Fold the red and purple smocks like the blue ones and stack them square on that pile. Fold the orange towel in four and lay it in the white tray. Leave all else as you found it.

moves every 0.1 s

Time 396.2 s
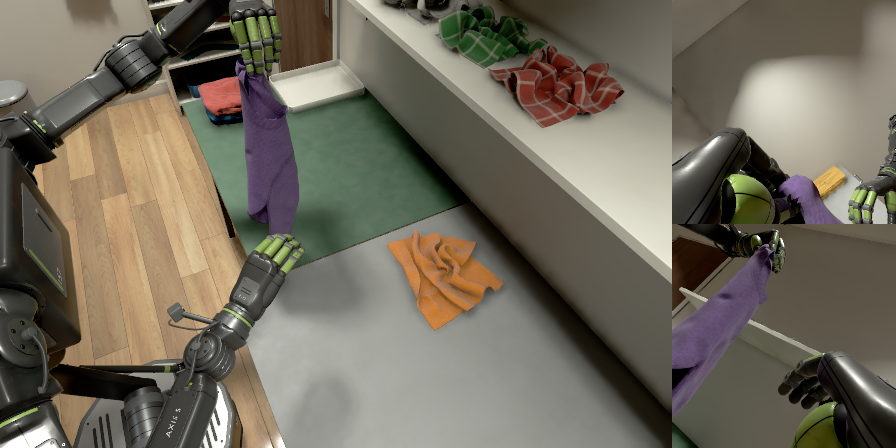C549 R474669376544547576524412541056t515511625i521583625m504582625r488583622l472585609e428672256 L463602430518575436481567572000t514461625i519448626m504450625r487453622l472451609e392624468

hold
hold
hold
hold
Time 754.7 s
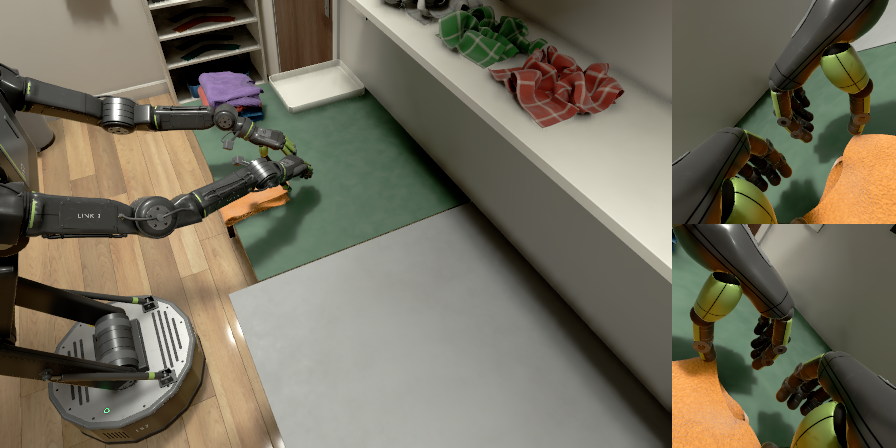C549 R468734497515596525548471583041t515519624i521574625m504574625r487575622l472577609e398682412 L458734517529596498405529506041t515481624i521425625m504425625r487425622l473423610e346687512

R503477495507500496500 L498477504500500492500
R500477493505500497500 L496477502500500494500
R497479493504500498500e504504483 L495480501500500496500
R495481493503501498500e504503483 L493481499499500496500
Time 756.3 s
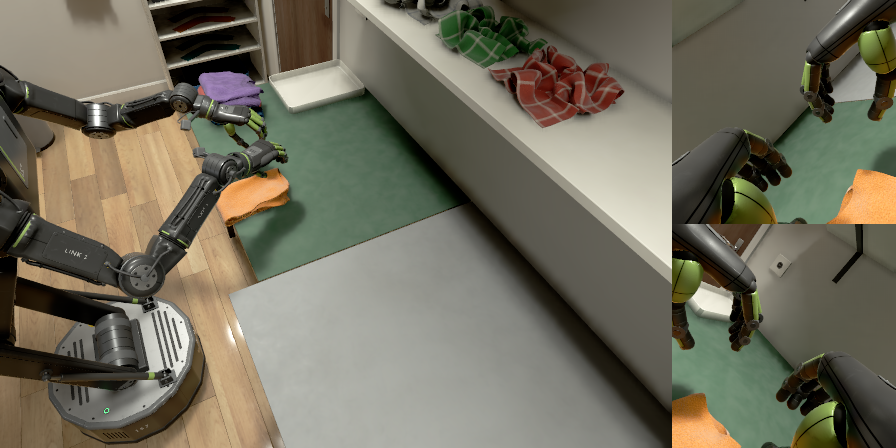C549 R453708484524590537549456575041t515519624i521574625m504574625r487575622l472577609e395696384 L439708512544590498410544505041t515481624i521425625m504425625r487425622l473423610e325699522

hold
L499499499
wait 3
R500498500
hold
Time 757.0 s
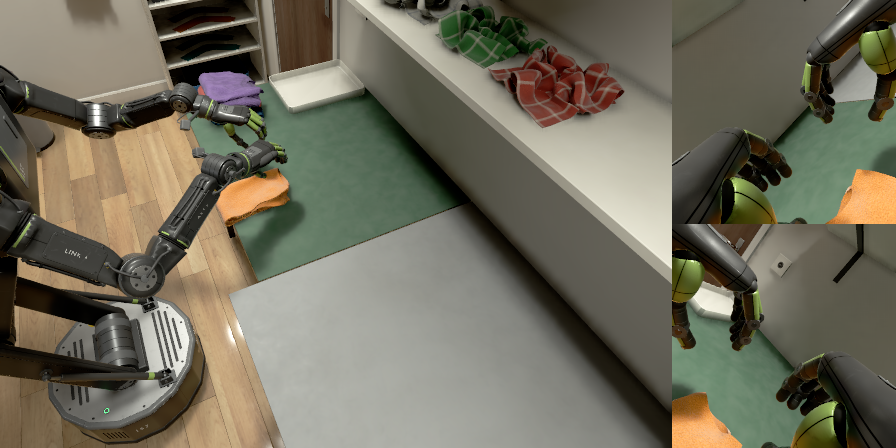C549 R453708484524590537549456576041t515519624i521574625m504574625r487575622l472577609e395696384 L439708512544590498410544505041t515481624i521425625m504425625r487425622l473423610e325699522

R499499501
hold
hold
R499499499
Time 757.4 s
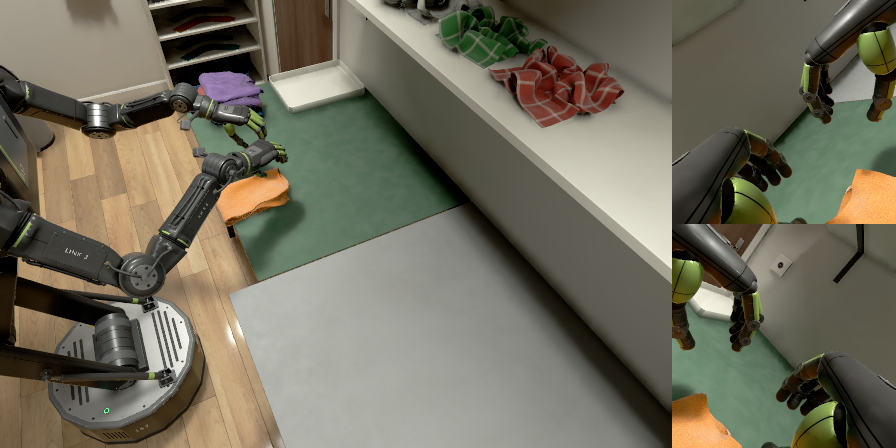C549 R453708484524590537549456576041t515519624i521574625m504574625r487575622l472577609e395696384 L439708512544590498410544505041t515481624i521425625m504425625r487425622l473423610e325699522

R494499497502500499500t500488500i500512500m500512500r500512500l500512500 L495499497500500498500t500512500i500488500m500488500r500488500l500488500
R486499493504501498500t500481500i500520500m500520500r501517500l500518498 L488499493500501496500t500520500i500480500m500480500r500480500l500481497
R477500489505501497500t500483500r500517500 L478500487500501494500i500483500r500483500
R468502486507501495500 L470501483499501491500
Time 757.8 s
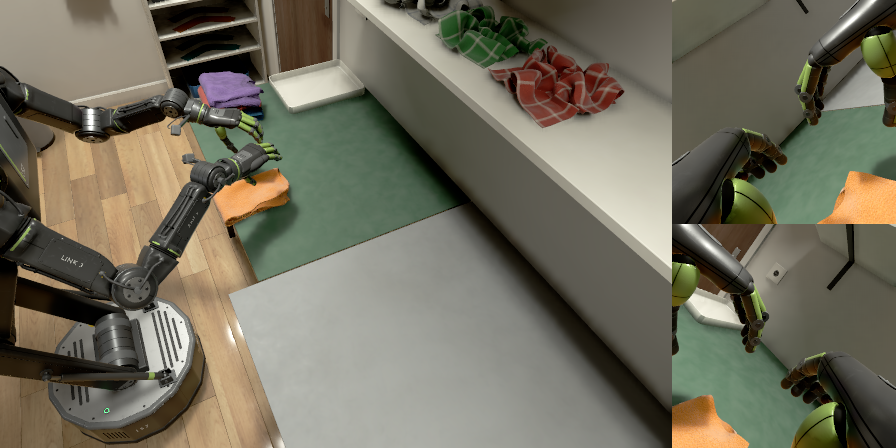C549 R447708481528586542548450572077t515501625i521593625m504593625r487593622l472594607e391700379 L433708508550586497414550506077t515499625i521407625m504407625r487406622l473407608e319703521

R464503485508501494500 L467503480499502490500t500503500
R464504485509501494500l500501500 L468504481499502490500l499497499
R466506486509501495500 L470506481499501490500
R467507486508501495500 L471508482499501490500
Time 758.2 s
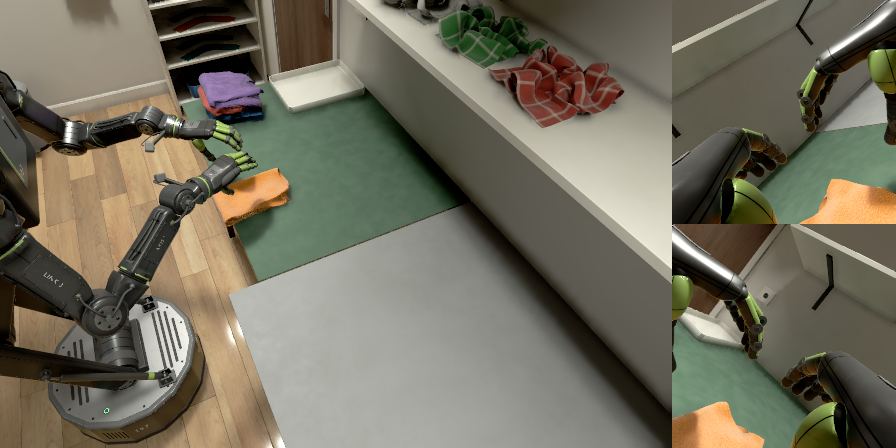C549 R431710475536577552544437564080t515499624i521594625m504594625r487594622l472596607e374710370 L419710500563577495423563507080t515501625i521406625m504406625r487406622l472405607e301711517

R468508486508501495500 L472508482499501490500
R469510487508500494500 L472509483499500491500
R470514487508500494500 L472513482499500491500
R469519487508500494500 L471519481499500490500
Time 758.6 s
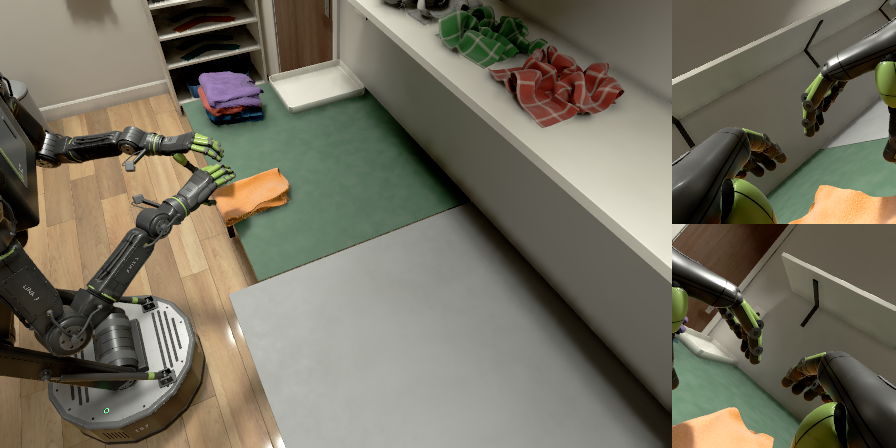C549 R418715469543567561538426555080t515499624i521594625m504594625r487595622l472596607e355716362 L407715492574567494433574506080t515501625i521406625m504406625r487406622l472404607e284715508

R470524487508500495500 L472524482499500490500
R473529488508500495500 L475529484499500491500
R478532491507500495500 L480531487499500492500
R485532495506500496500 L487532491499500493500
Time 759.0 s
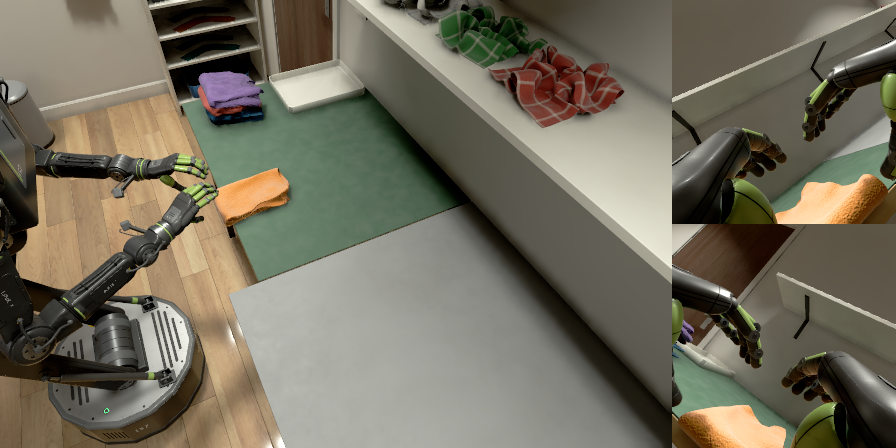C549 R407728465548556568532417546080t515499624i521594625m504594625r487595622l472596607e337717358 L398728486582557493444582505080t515501625i521406625m504406625r487406622l472404607e271716500

R493535498504500497500 L494536494499500494500
R498540501504500498500 L500541497499500495500
R501538502503500498500 L503537500500500496500
R503527503502500498500 L504526501
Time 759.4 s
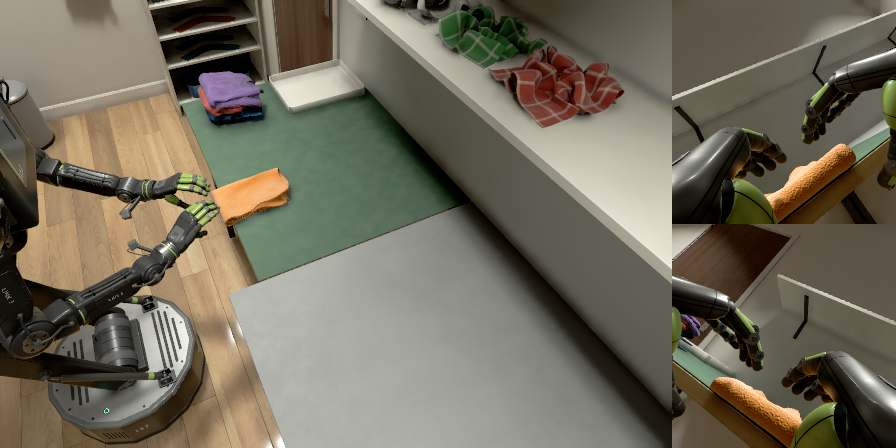C549 R407744465550550571529414541080t515499624i521594625m504594625r487595622l472596607e334718363 L398744485586551493450586505080t515501625i521406625m504406625r487406622l472404607e273717497

R509515505 L509515504500500499500
R519507509 L518507509
R527502512 L527502513
R531500514 L532501515
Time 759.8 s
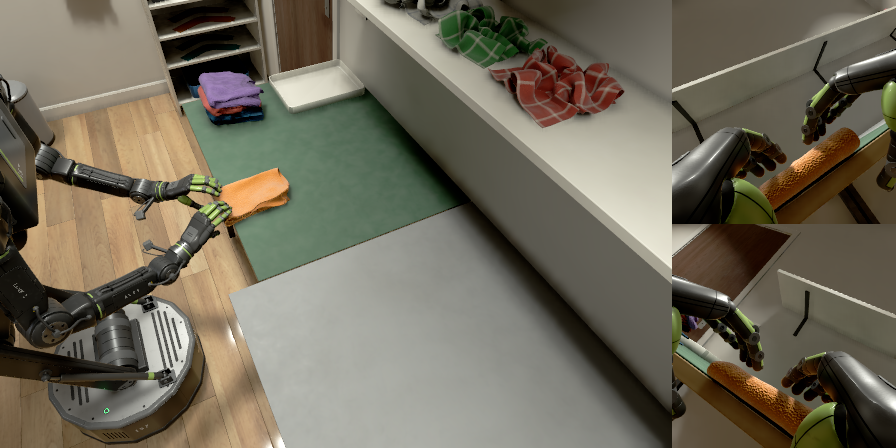C549 R416747470550550571528413541080t515499624i521594625m504594625r487595622l472596607e341720369 L407747489586550493451587504080t515501625i521406625m504406625r487406622l472404607e282718499

R529500513 L529500513
R523499510 L522499510
R513499506 L513499506
R504498502 L504498503
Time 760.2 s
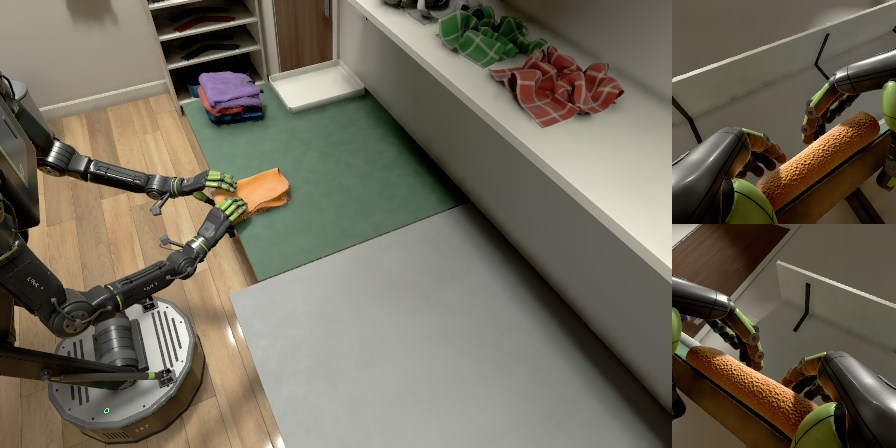C549 R425748474550550571529413541080t515499624i521594625m504594625r487595622l472596607e350719374 L416748493586550492450587504080t515501625i521406625m504406625r487406622l472404607e293718502

R500498500
hold
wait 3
R500499499 L500499499
hold
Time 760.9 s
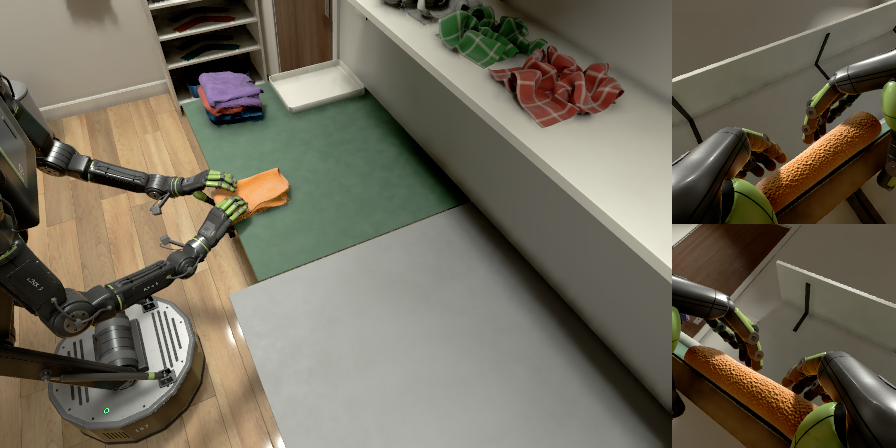C549 R425747474550550571529413541080t515499624i521594625m504594625r487595622l472596607e350719375 L416748493586550493450587504080t515501625i521406625m504406625r487406622l472404607e293718502

hold
R499500500
hold
L500500500
R499501500 L500501500
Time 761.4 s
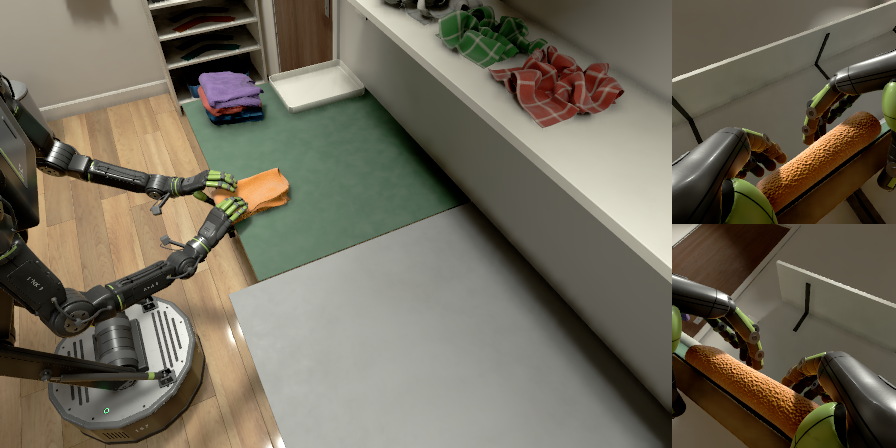C549 R425748474550550571529413541080t515499624i521594625m504594625r487595622l472596607e351719375 L416748493586550493450587504080t515501625i521406625m504406625r487406622l472404607e293718502

R500503499 L499503499
R500506499 L499505499
R499508500 L500506500
R499508500 L500507500
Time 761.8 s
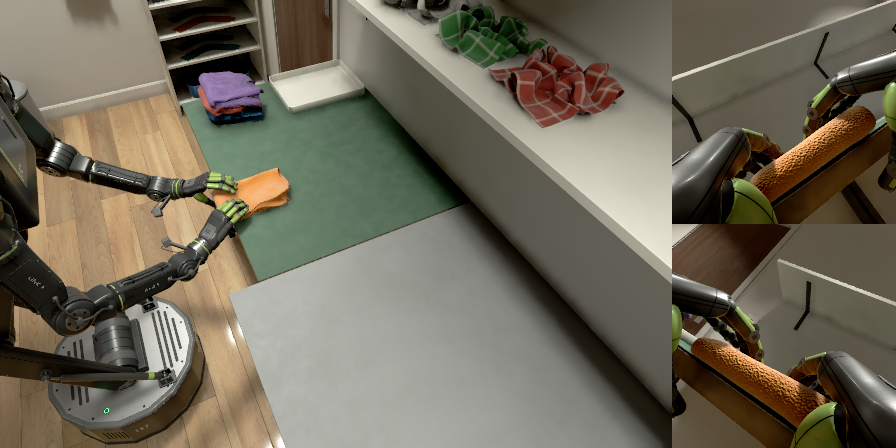C549 R425750474550550571529413541080t515499624i521594625m504594625r487595622l472596607e351719376 L416750493586550493450587504080t515501625i521406625m504406625r487406622l472404607e294718502

R500507500 L500506499
R500505500 L500504499
R500503500 L500502500
L499501500
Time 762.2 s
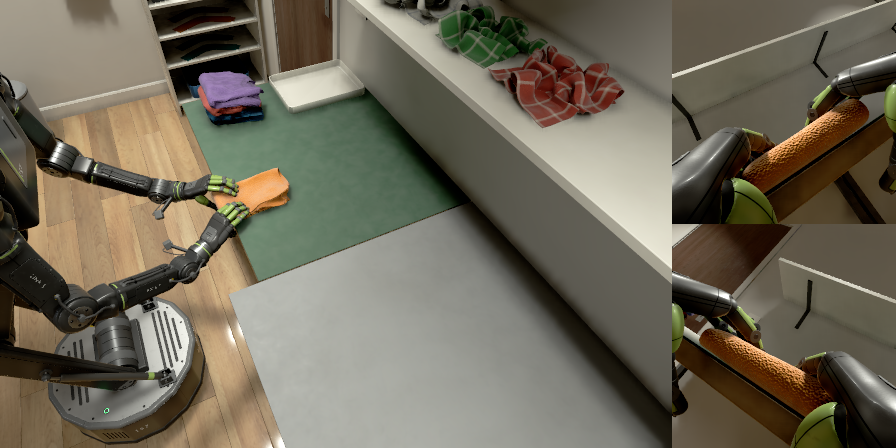C549 R425753474550550571529413541080t515499624i521594625m504595625r487595622l472596607e352719378 L416753493586550493450587504080t515501625i521406625m504405625r487405622l472404607e296718501

hold
hold
R498500499 L498500499
R496500498i500499501r501500499 L497499498m500501500
R495499497 L495499498
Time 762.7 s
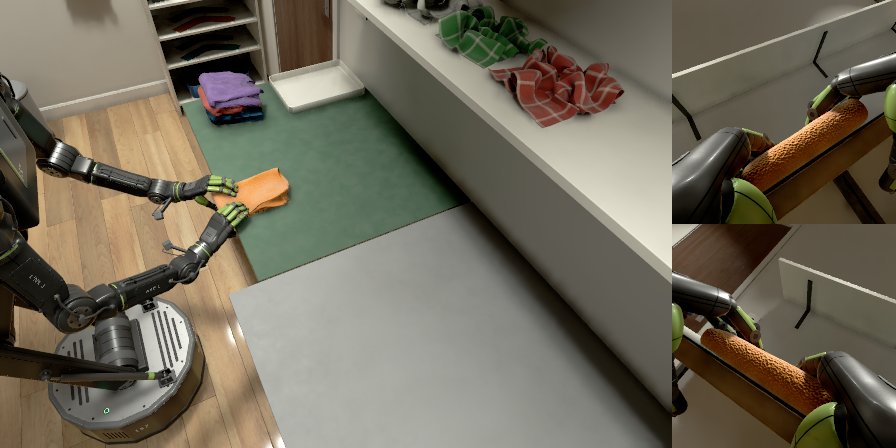C549 R425753474550550571529413541081t515499624i521595625m504595625r487595622l472596607e351719377 L416753493586550493450587504081t515501625i521405625m504405625r487405622l472404607e295718501

R493499497 L493499497
R492500496i501498500m500498500 L492499496
R492500496 L493499496
R494499497r500499501 L494499497i501501501
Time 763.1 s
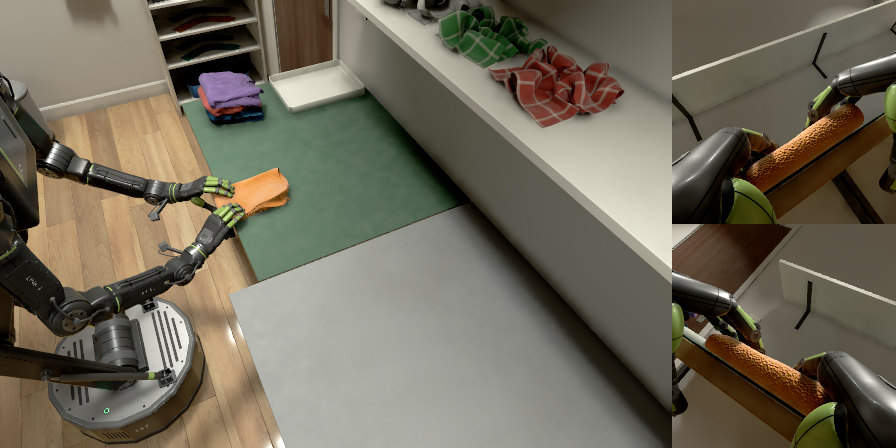C549 R422753472550550571529413541080t515499624i521595625m504595625r488596621l472596607e349720375 L413753492586550493450587504081t515501625i521405625m504405625r487405622l472404607e292718500

R495499498 L495499498m501502500
R496500498 L496499498i500502501
R496500498m500498501 L496499498i500502500
Rr499498500
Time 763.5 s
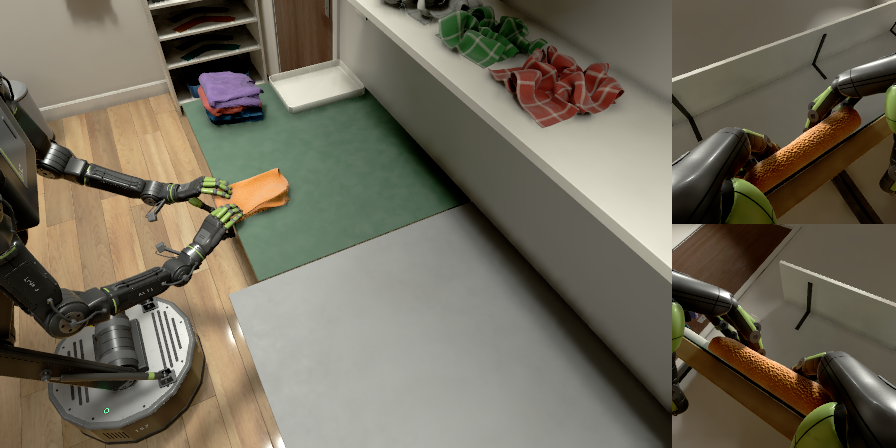C549 R420753472550550571529413541080t515499624i521595625m504595625r488596622l472596607e347720375 L411753491586550493450587504080t515501625i521406626m505406625r487405622l472404607e290718500

Ri500498500
hold
Lm499501501
Rt500506500i499492500m500494499r500493500l500495502 Lt500495500i500506500m499507500r500505500l500505502
R500497500t500511500i500489500m500489499r500489500l500490502 L500498500t500489500i500511500m500511500r500511500l500510502
R501494500i500494500r500495500l500493502 L501496500t500498500i499500500m500500499r500506500l500506502
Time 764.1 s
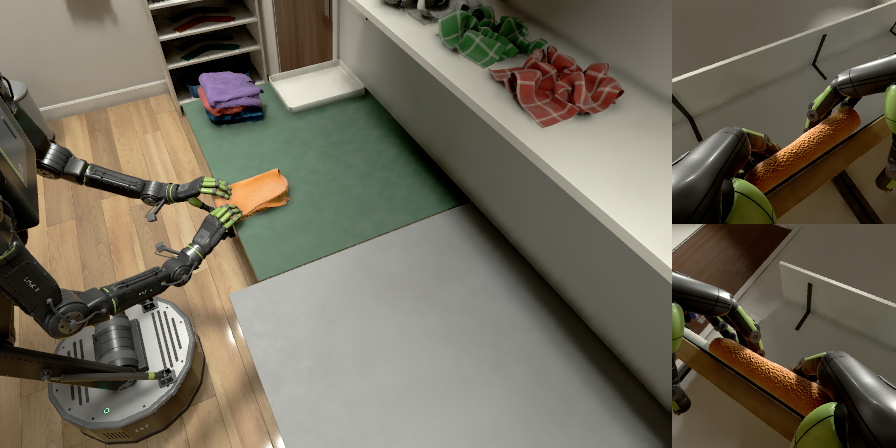C549 R420753472550550571529413541071t515505625i521590625m504591625r487590622l472590609e347720375 L411752491586550493450587504071t515496625i521410626m504410626r487410622l472410609e290718500

R501492500t500504500i500494500m500495500r500495500l500496500 L501494501t500493500i500504500m500502500r500505500l500503500
R501490500i500498500m500499500r500494500l500497500 L501492501t500497500i500504500m500505500r500504500l500502500
R503488500501500500500t500506500i500494500m500498500r500493500l500496500 L503489501500500499500t500497500i500504500m500505500
R504488501t500501500i500497500m500497500r500498500l500501500 L504488502t500498500i500504500m500505500l500501500
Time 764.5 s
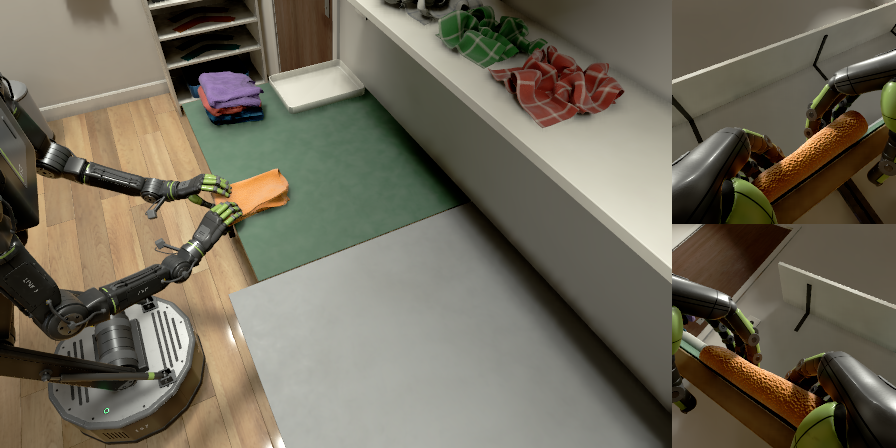C549 R421749472550550571529413541060t515510625i521585625m504586625r487583622l472584609e348720373 L412749491586550493450587504062t515491625i521414626m504414625r487416622l472414609e290718501

R503488501501500499500t501509499i500494500r500496500l500497500 L503488501500500499500t500492500i500504500m500501500r500503500l500502500
R501487501501500499500t500498500i500501500r500502500l500502500 L501488500500500499500t500499500i500503500m500502500r500500499l500499500
R500487500i500501500 L500488500500500499500t500492500i500504500m500504500r500505500l500504500
R499488499 L499488500t500503500i500499500m500501500r500499500l500499500
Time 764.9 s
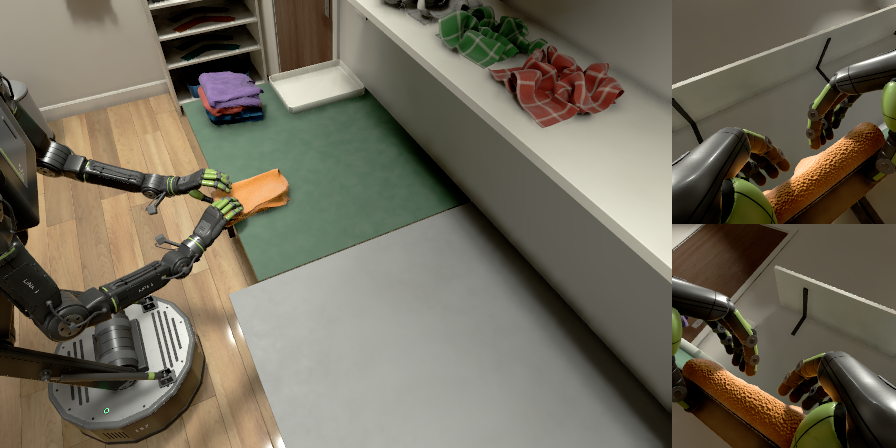C549 R422744473550549571528413540056t515512624i521583625m504584625r487583622l472585609e348719372 L413744492587549493451587504054t515487625i521418626m504417625r487418621l472415609e290718502

R499488499 L499487499i500499500
R499487500 L499487499r500497500
R498489499 L499489499m500499500
R498491499 L498491499
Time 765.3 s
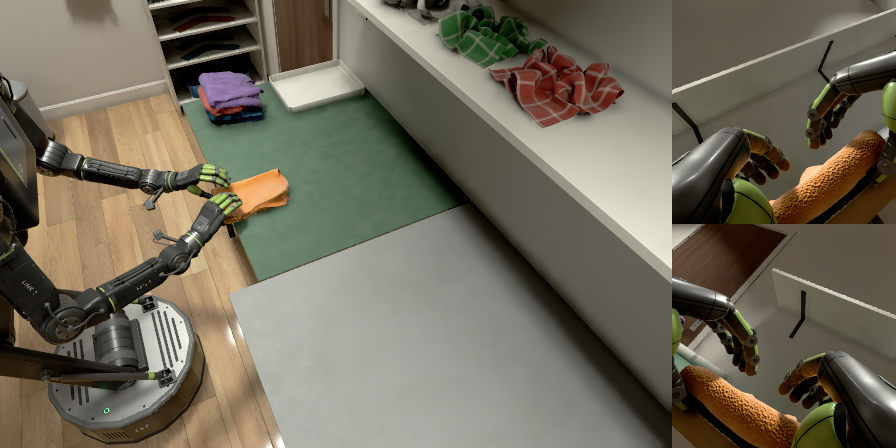C549 R422739472550549571528413540058t515510625i521583625m504584625r487584622l472586609e348719371 L413740492587549493452587504057t515489625i521417626m504417625r487417622l472414609e288718502

R499492499 L498493499
R499494499 L499495499
L499496500
hold
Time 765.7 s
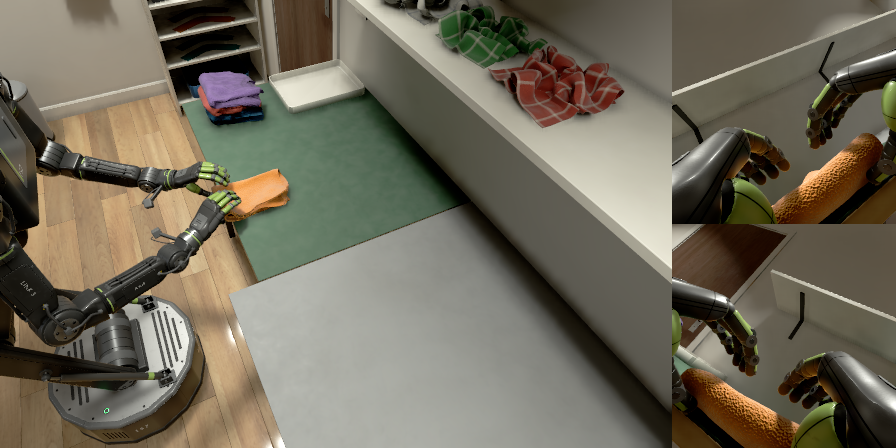C549 R422737472550549571528413540058t515510625i521583625m504584625r487584622l472586609e347719370 L413737492587549493452587504058t515490625i521417626m504417625r487416622l472414609e287718502

hold
hold
R506498503 L506499502
R512498506 L512499505
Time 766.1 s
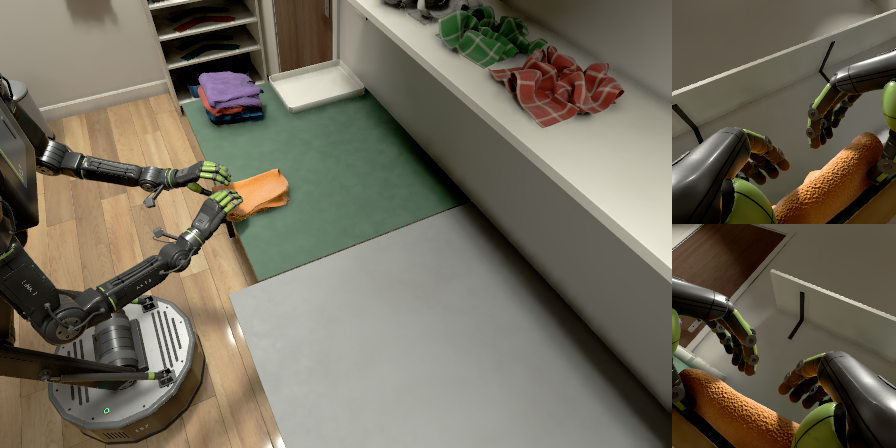C549 R424737473550548572528413540058t515510625i521583625m504584625r487584622l472586609e348719370 L415737493587548493452587504058t515490625i521417626m504417625r487416622l472414609e288718503

R509499505 L510499504
hold
R499499499
hold
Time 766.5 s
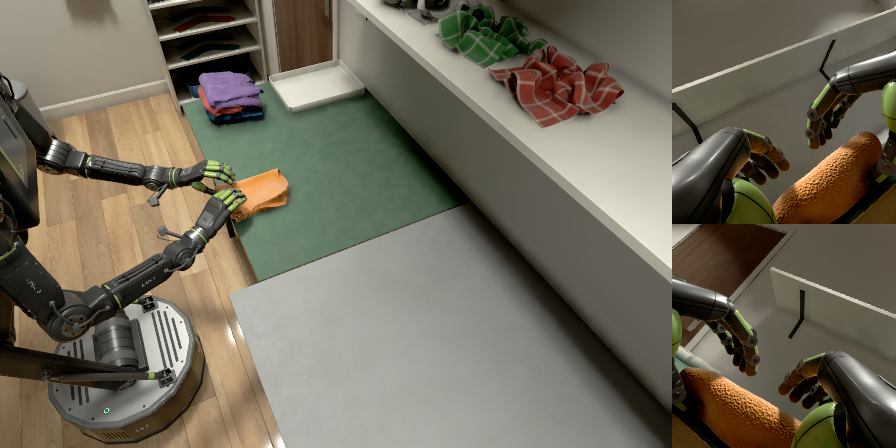C549 R425737474550549572528413540058t515510625i521583625m504584625r487584622l472586609e351719372 L416737493587549492452587504058t515490625i521417626m504417625r487416622l472414609e291717503

hold
hold
Rt500505500i500495500m500495500r500495500l500495500 Lt500496500i500505500m500505500r500505500l500505500
hold
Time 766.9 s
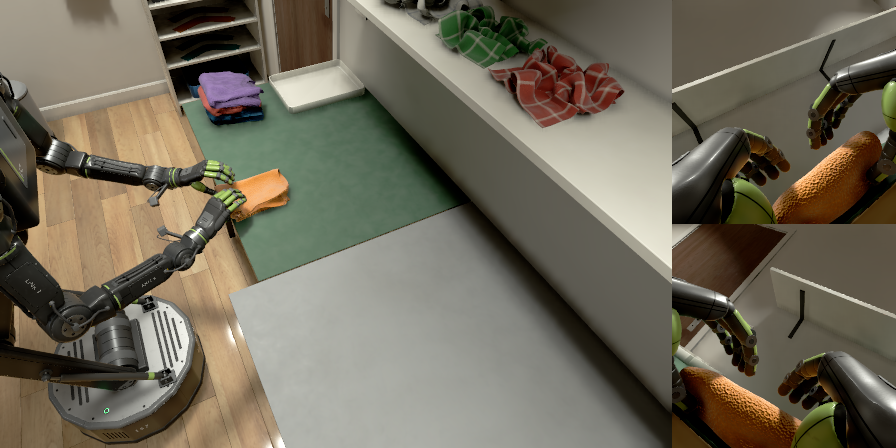C549 R426737474550549572528413540053t515512625i521580625m504581625r487581622l472583609e351719372 L417738493587549493452587504054t515488625i521419626m504419625r487419622l472417609e291717503

Ri500495500m500495500r500495500l500495500 Lt500496500i500505500m500505500r500505500l500505500
Rt500504500i500495500m500495500r500495500l500495500 Lt500496500i500505500m500505500r500505500l500505500
Rt500504500i500495500m500495500r500495500l500495500 Lt500496500i500506500m500505500r500505500l500505500
Rt500504500i500495500m500495500r500495500l500495500 Lt500496500i500506500m500505500r500505500l500505500
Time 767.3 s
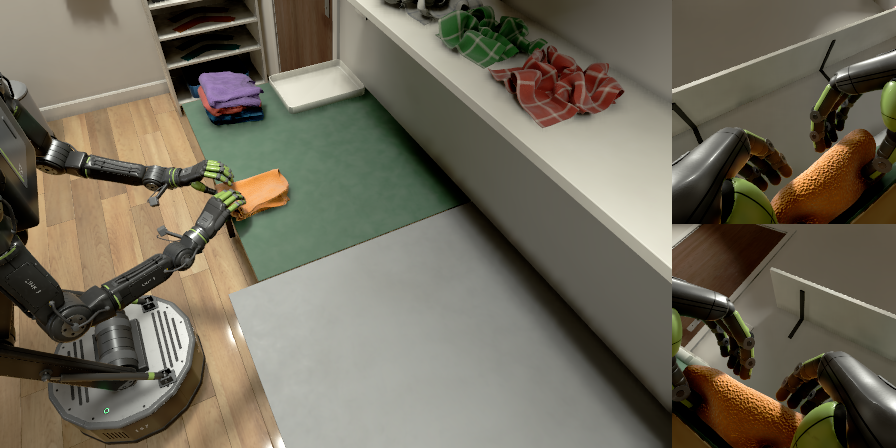C549 R425737474550549572528413540042t515517625i521574625m504575625r487575622l472577609e351719372 L417737493587549493452587504042t515483625i521426626m504426625r487425622l472424609e291717503

Rt500504500i500496500m500495500r500495500l500495500 Lt500495500i500506500m500505500r500505500l500505500
Rt500505500i500496500m500495500r500495500l500495500 Lt500495500i500506500m500505500r500506500l500505500
Rt500505500i500496500m500495500r500495500l500495500 Lt499495500i500506500m500505500r500506500l500505500
Rt500505500i500496500m500495500r500495500l500495500 Lt499494500i500506500m500505500r500506500l500505500
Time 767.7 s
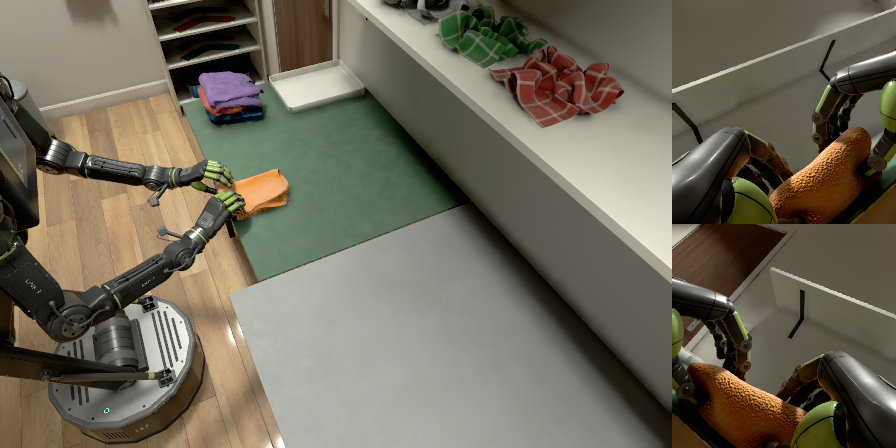C549 R425737474550549572528413540031t515523625i521569625m504568625r487569622l472570609e351719372 L417737493587549493452587504030t515478625i521434626m504432625r487432622l472430609e291717503

Rt500505500i500496500m500495500r500495500l500495500 Lt500494500i500506500m500505500r500506500l500505500
Rt500505500i500496500m500495500r500495500l500495500 Lt500493500i500506500m500505500r500506500l500505500
Rt500505500i500496500m500495500r500495500l500495500 Lt500493500i500506500m500505500r500506500l500505500
Rt500506500i500496500m500495500r500495500l500495500 Lt500493500i500506500m500505500r500506500l501505500
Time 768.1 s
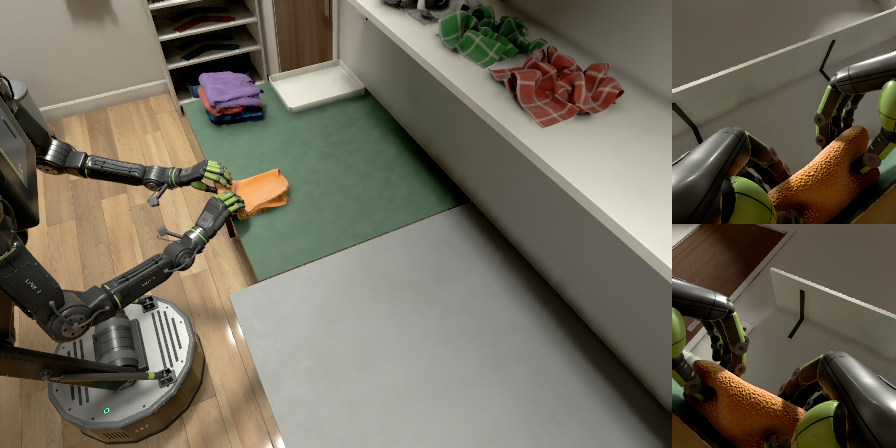C549 R425737474550549572528413540020t515528625i521564625m504562626r487563622l472564609e351719372 L417737493587549493452587504016t515470625i521441626m504438626r487440622l472436609e291717503

Rt500506500i500496500m500494500r500495500l500495500 Lt500493500i500507500m500505500r500506500l501505500
Rt500506500i500496500m500494500r500494500l500495500 Lt500492499i500507499m500506499r500506500l500505500
Rt500506499i500495500m500494499r500494500l500495500 Lt500491499i500508499m500506500r500506500l500505500
Rt500507499i500495500m500494499r500494500l500495500 Lt500495499i500508499m500506500r500506500l500505500
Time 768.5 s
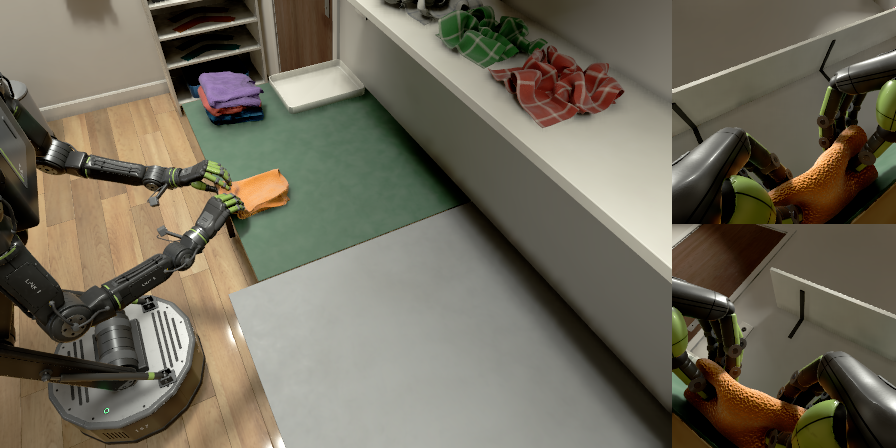C549 R425737474550549572528413540011t515532625i521559626m504557626r487555622l472558609e351719372 L417737493587549493452587504009t515469626i522445627m504443626r487447622l472443609e291717503

Rt500508499i500495500m500494499r500494500l500495500 Li500504499m500506500r500506499l500505500
Rt500503499i500494499m500494499r500494500l501494500 Lm500507499r500505499l500505500
Ri500493500m500493499r500494500l501494500 Lm500508499l500505500
Ri500493500m500498499 Lt501489498i499504499m500503499l500505500
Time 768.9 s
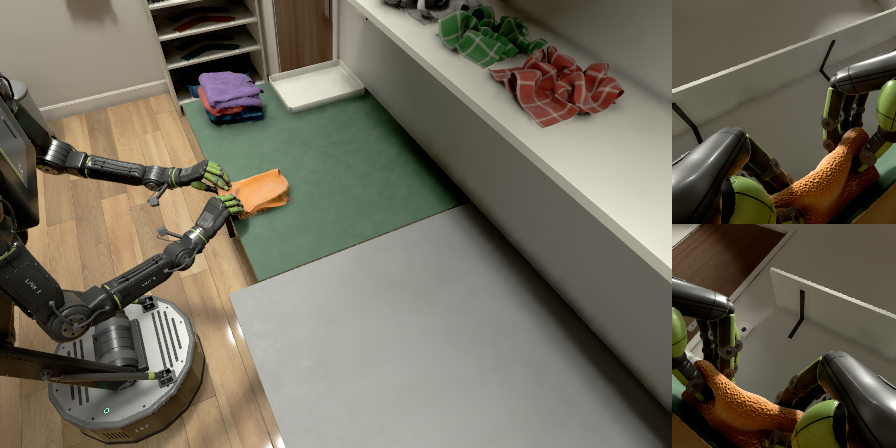C549 R425737474550549572528413540010t515529626i522555627m504553626r487548622l473551609e351719372 L417737493587549493452587504009t515472626i521448626m504448627r487452621l472449609e291717503

Ri500492499 Lt501479495i499509497m500504497
Rt501512498i499494498m500496499l500499500 Lt503469490i498514494m501507495
Rt502522494i499490496m501493497 Lt504464486i498518492m501510494
Rt503530489i498486494m501491496 Lm501510495
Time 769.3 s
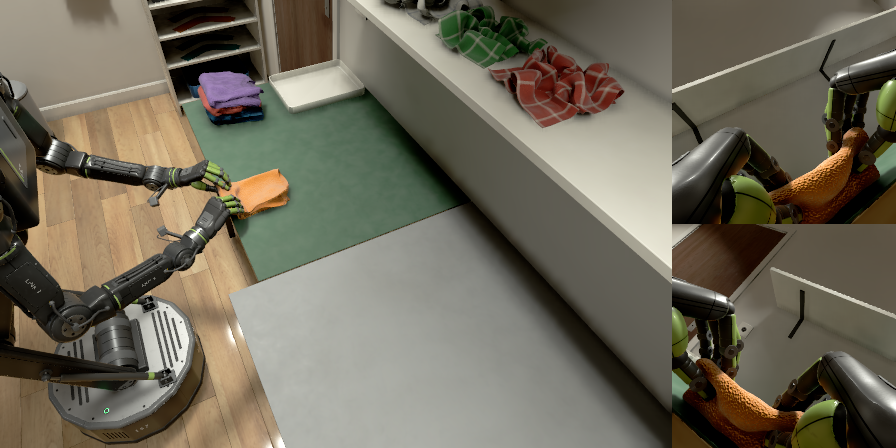C549 R425737474550549572528413540007t515531626i522553626m504553626r487548622l473549609e351719372 L417738493587549493452587504006t514468626i520448626m504447626r487453621l472452609e291717503

Rt503533487i498483493m501490495
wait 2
R499500499m501489495 L499500499
R499501499 L498501499
R498501500
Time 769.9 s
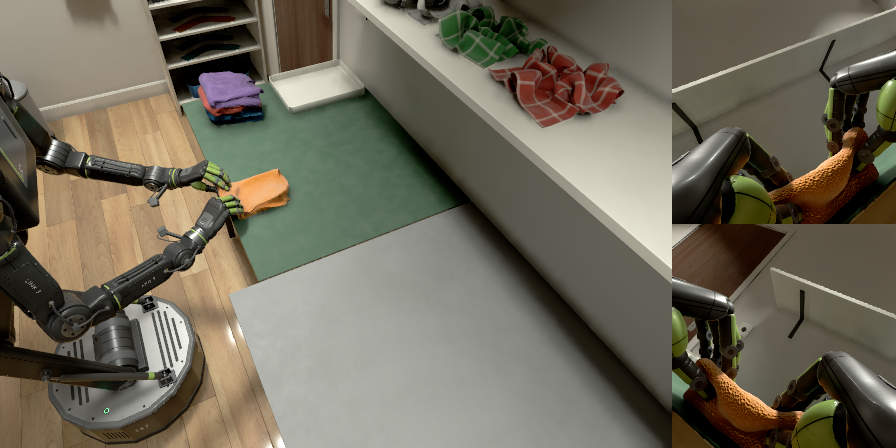C549 R425738474550549572528413540006t515531625i523552626m504553626r487548622l473549609e351719372 L416738493587549493452587504006t515468626i521448626m505447627r487452622l472452609e291717503

R498500500 L499500499
R499501499 L499501500
R499501499 L499501499
L498500499
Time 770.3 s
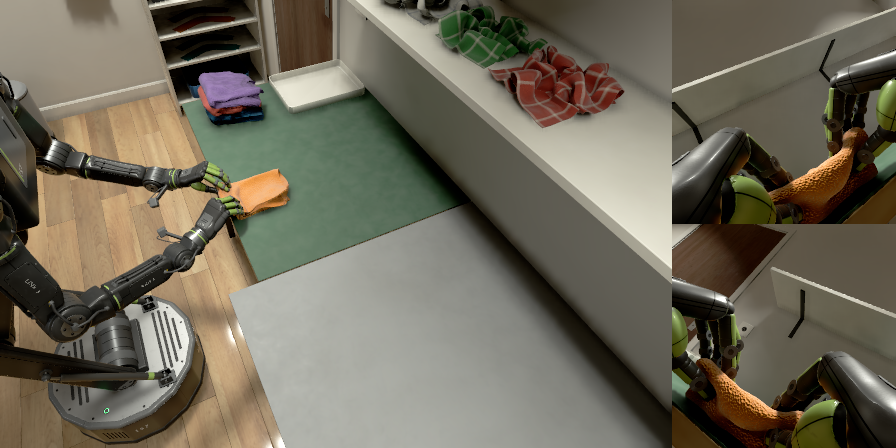C549 R425738474550549572528413540006t515531625i523552626m505553627r487548622l473549609e350719372 L416739493587549493452587504006t515468626i521448626m505447627r487452622l472452609e291717503

R498500499 L498500499
R498501499 L499500499
L499501499
R499501500
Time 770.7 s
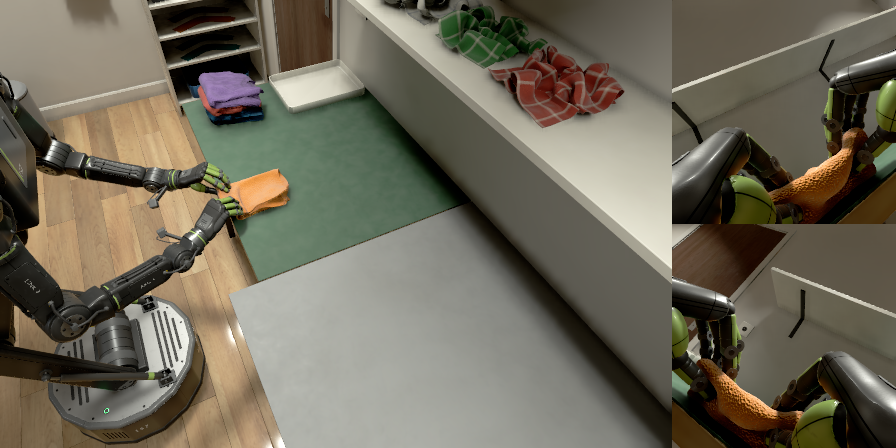C549 R425739474550549572528413540006t515531625i523552626m505553626r487548622l473549609e350719372 L416739493587549493452587504006t515468626i521448626m505447627r487452622l472452609e291717503

L498500499
R498500499 L498500499
R498500499 L499501499
R498501499 L499501499
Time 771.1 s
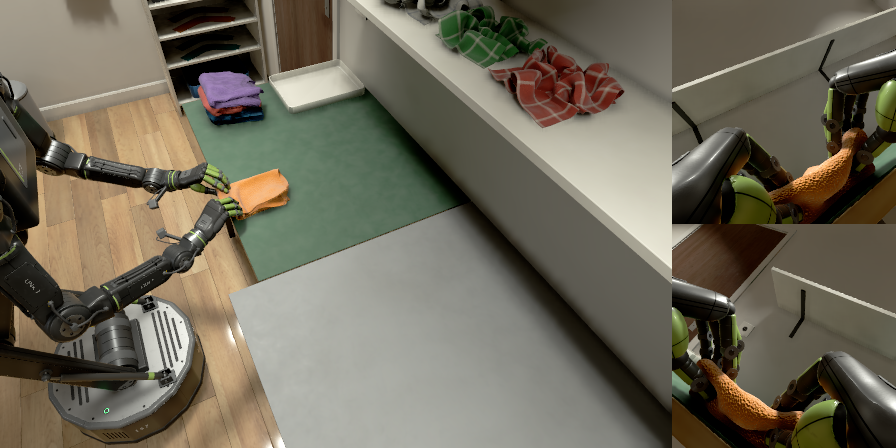C549 R424739474550548572528413540006t515531625i523552626m505553626r487548622l473549609e350719372 L416740493587549493452587504006t515468626i521448626m505447627r487452622l472452609e290718503

L499500499
R499501499 L498501499
R499501499
R499501500 L499501499
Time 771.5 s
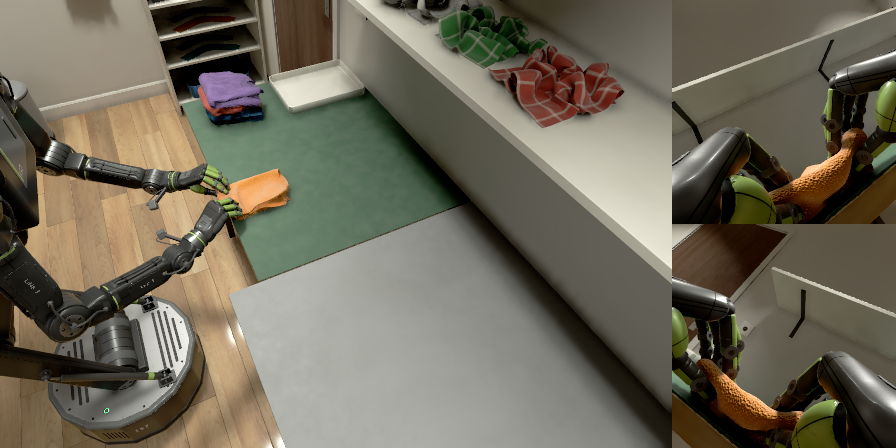C549 R424740473550548572528413540006t515531625i523552626m505553626r487548622l473549609e349719372 L415740493587548493452587504006t515468626i521448626m505447627r487452622l472452609e290718502

R499501500
hold
hold
R502493501 L502493501500500501500
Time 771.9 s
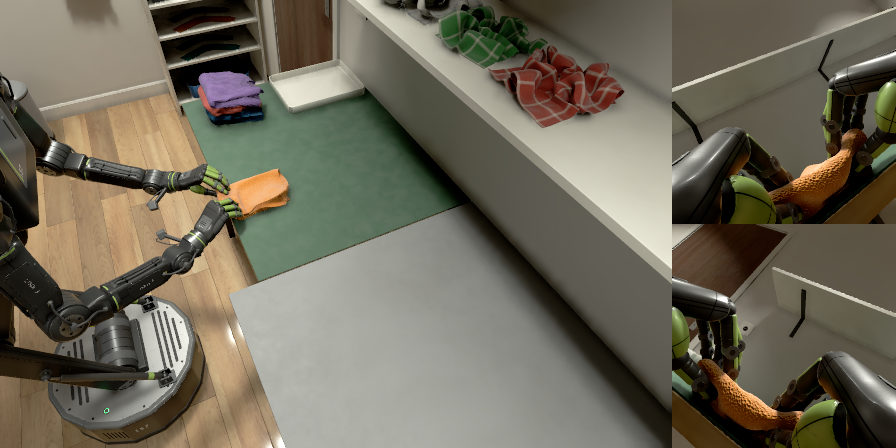C549 R424740474550549572528413540006t515531625i523552626m505553626r487548622l473549609e349719372 L415740492587549492451587504006t515468626i521448626m505447627r487452622l472452609e290718502

R504486502499500501500 L505487502500500502500
R508479504497500502500 L508480504500500503500
R510475506497500502500 L510474505501500503500
R512472507497500502500 L512472506501500504500
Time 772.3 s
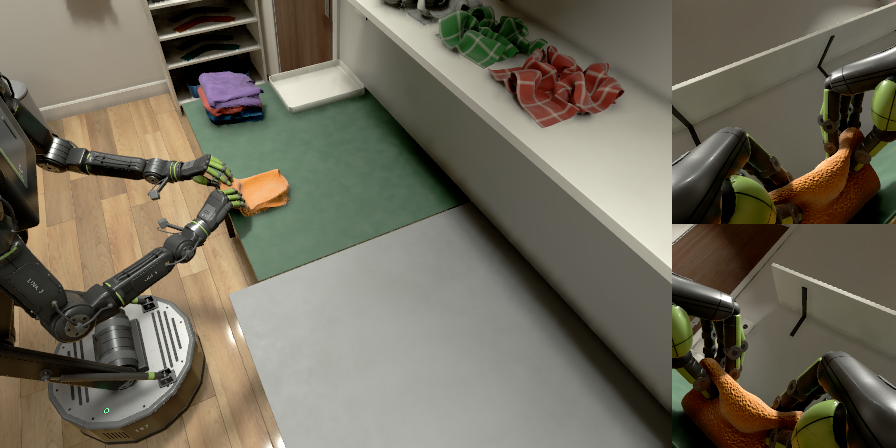C549 R428731476549553570530415543006t515531625i523552626m505553627r487548622l473549609e353718371 L419731494585553493448585505006t515468626i521448626m505447627r487452622l472452609e292717505

R513473507497500502500 L513473507500500504500
R514474507497500502500 L514474507500500504500
R515475508497500502500 L516475507501500504500
R516475509496500502500 L517476508501500504500
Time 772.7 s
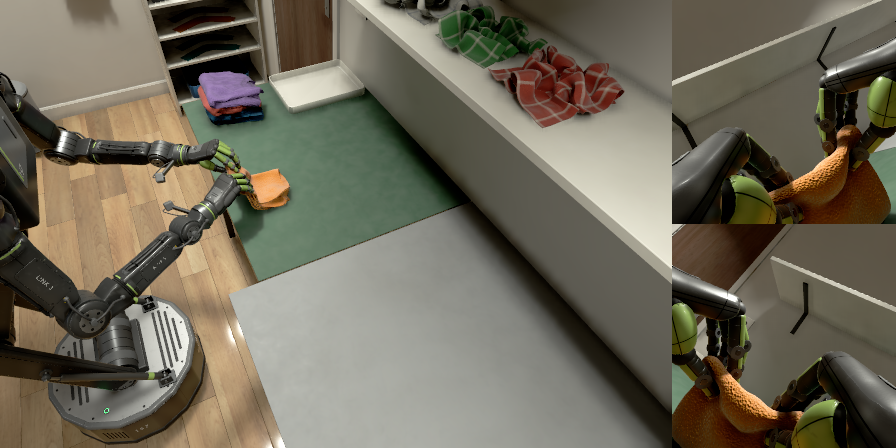C549 R435721479547558567533418547006t515531625i522552626m505553626r487548622l473549609e362716372 L426721498581558493442581505006t515468626i521448626m505447626r487452622l472452609e297715510

R517476509496500502500i497484493 L517476509500500504500
R517476509497500502500 L517476509500500504500
R517475509497500502500 L517476508501500503500
R515475508497500502500 L515475508501500503500
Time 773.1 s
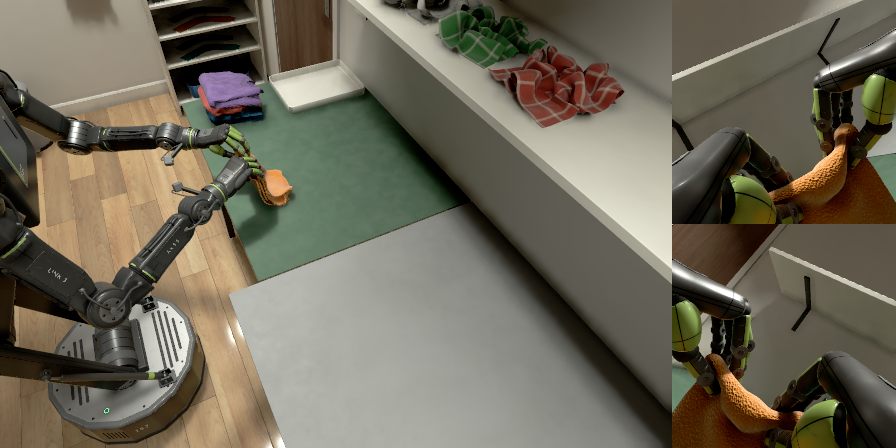C549 R443711484545563564536422551006t515531625i522552626m505552626r487548622l473549609e374711375 L434711502578562493438578506006t515468626i521448626m505447626r487452622l472452609e306710516

R513475507498500502500 L513475507500500503500
R511474506498500501500 L512474505500500503500
R511473505498500501500 L511473505
R510472504498500501500 L510472505501500502500
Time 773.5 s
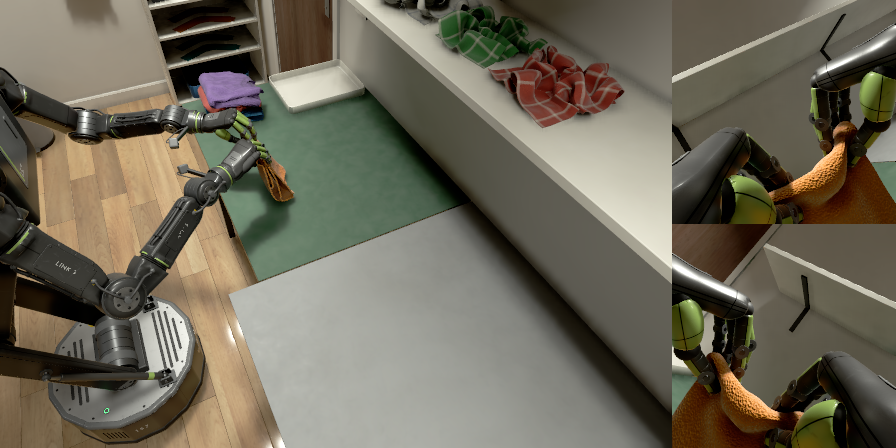C549 R448700486543566562538424554006t515531625i522551626m505552626r487548622l473549609e384706377 L440700505575565494435576506006t515468626i521448626m505447626r487452622l472452609e314705522

R509472504498500501500 L509472504
R509471504499500501500 L509471504500500502500
R509471504499500501500 L509471504500500502500
R509471504498500501500 L508471504501500502500
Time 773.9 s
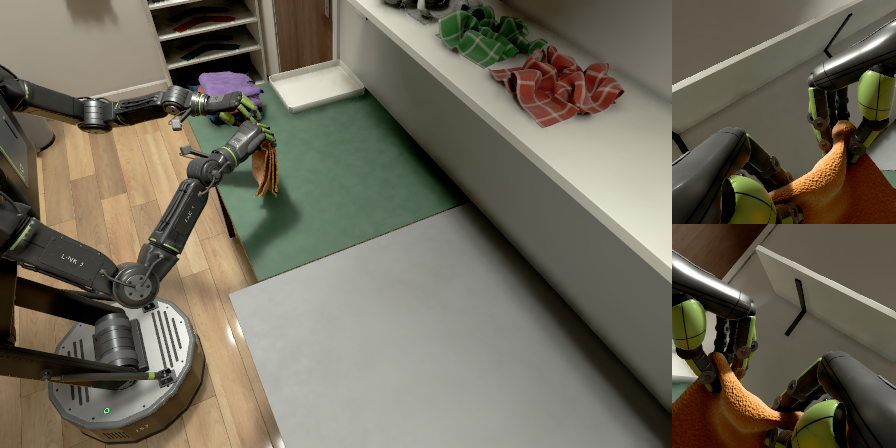C549 R452688488542568560539426555006t515531625i522551626m505552626r487548622l473549609e392699380 L444688507573568494433574506006t515468626i521448626m505447626r487452622l472452609e321698526

R508471503e520479505 L507471503
R506470503499500501500 L507469503500500501500
R505470502 L506470502500500501500
R504472502 L504472502500500501500
